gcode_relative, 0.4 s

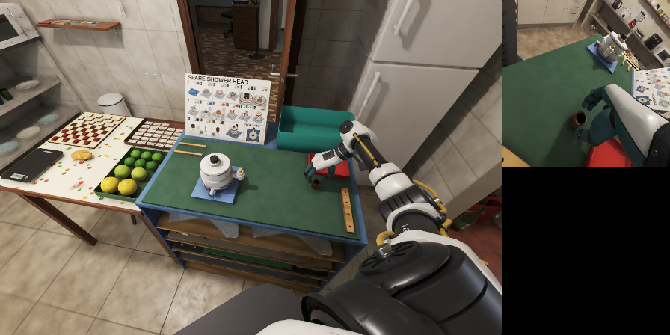R 394 -529 60, 0 0 -100, 50 87 0, 43, tips 15 18 124, 24 75 125, 7 76 125, -10 41 66, -21 39 59. Base. Camera 61 -45 701, 59 -33 -74, -48 -87 0

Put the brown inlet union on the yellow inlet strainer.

G91 G1 X-0.2 Y0.3 Z-16.2 A0.0 B0.0 C0.0 S42.6
